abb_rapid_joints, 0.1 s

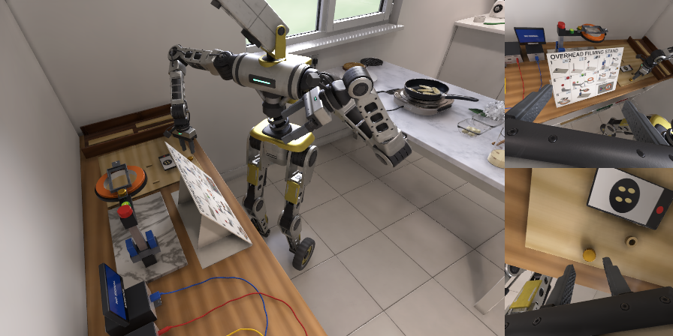R joints 61 93 -103 128 -118 57 36, 235 -372 70, 0 0 -100, 12 -99 0, 44. L joints 23 61 25 131 -67 92 -2, 328 237 446, 40 -70 -59, -84 -54 8, 110. Torso joints 475. Base. Camera 905 577 849, -60 -49 -64, -60 80 -5
T_ROB_R: MoveAbsJ [60.7,93.2,-102.9,128.0,-117.6,56.9,36.0], vmax, fine, tool0;
T_ROB_R: g_MoveTo 43.8;
T_ROB_L: MoveAbsJ [22.9,61.5,25.4,131.0,-66.6,91.8,-2.3], vmax, fine, tool0;
T_ROB_L: g_MoveTo 110.0;
Set_torso [475.2];
Set_base [0.0,0.0,0.0];

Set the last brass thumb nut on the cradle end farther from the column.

T_ROB_R: MoveAbsJ [59.7,91.7,-103.8,126.5,-118.9,55.4,36.9], vmax, fine, tool0;
T_ROB_L: MoveAbsJ [23.0,61.5,25.3,131.0,-66.6,91.8,-2.3], vmax, fine, tool0;
